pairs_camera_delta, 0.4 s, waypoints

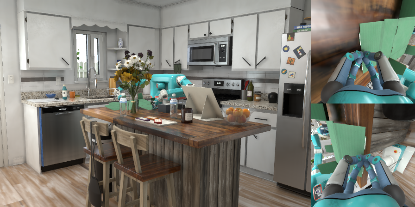R -362 -3 3268, 53 63 -56, 29 49 82, 3, tips 0 -8 123, 7 0 123, 0 8 124, -5 0 121. L -14 46 2844, -45 64 62, -86 -49 -11, 4, tips 0 9 123, 6 0 123, 0 -9 124, -6 0 121. Base. Camera 1340, 0 -99 -12

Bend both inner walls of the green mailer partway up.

R: position x=-3 y=+1 z=+5 rotation rx=-7.6 ry=+0.3 rz=-6.2 grip=+14 thumb thumb_x=+0 thumb_y=-10 thumb_z=+0 index index_x=+11 index_y=+0 index_z=+0 middle middle_x=+0 middle_y=+10 middle_z=+0 ring ring_x=-13 ring_y=+0 ring_z=+2 | L: position x=+3 y=+1 z=-3 rotation rx=-4.1 ry=+0.3 rz=-3.0 grip=-4 thumb thumb_x=+0 thumb_y=-3 thumb_z=-2 index index_x=-4 index_y=+0 index_z=-2 middle middle_x=+0 middle_y=+7 middle_z=-3 ring ring_x=+2 ring_y=+0 ring_z=-1 | base forward=+0 left=+0 turn_left=+0.0
